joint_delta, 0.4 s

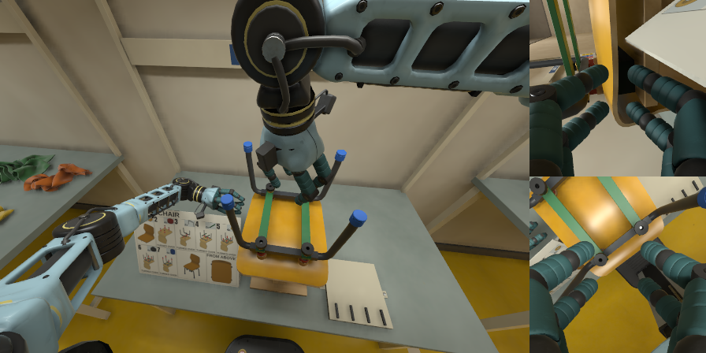R joints 131 17 -92 103 -60 100 36, 358 -25 1274, 17 -17 -97, -66 -75 1, 37, tips 19 -27 131, 19 27 131, -19 26 131, -19 -27 131. L joints 57 36 -82 46 -19 82 59, 516 134 978, -13 -98 -17, 10 16 -98, 15, tips 18 16 131, 19 -15 131, -19 -16 131, -19 16 131. Torso joints 798. Base. Camera 136 8 1502, 72 6 -70, 8 -100 0

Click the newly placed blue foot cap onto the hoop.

R470319511322474478435499t500500500i500499500m500500500r500500500 L499498499497499498498502t500500500i500499500m500499500r500501500 B500500500
